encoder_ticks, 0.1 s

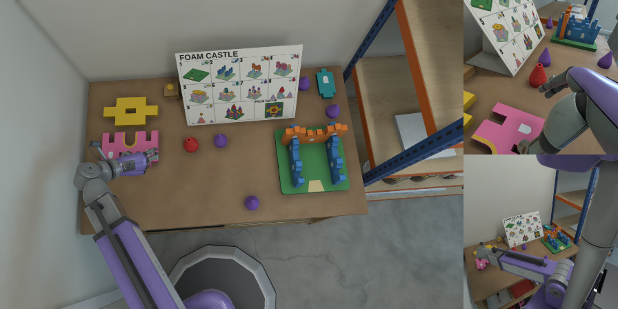R joints -10 80 70 -47 -82 141, 647 -56 922, 47 -20 -86, -40 -92 0, 79, tips 15 0 122, 24 94 122, 6 95 123, -8 31 78, -18 32 70. Torso joints 680. Base. Camera 216 -198 2004, 25 -12 -96, -44 -90 0
1938,2961,70,1510,1112,3655,79,15,0,122,24,94,122,6,95,123,-8,31,78,-18,32,70,680,0,0,2048

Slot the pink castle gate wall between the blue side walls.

1941,2942,71,1507,1127,3668,80,15,0,122,23,95,122,6,96,123,-8,31,78,-18,32,71,680,0,0,2048
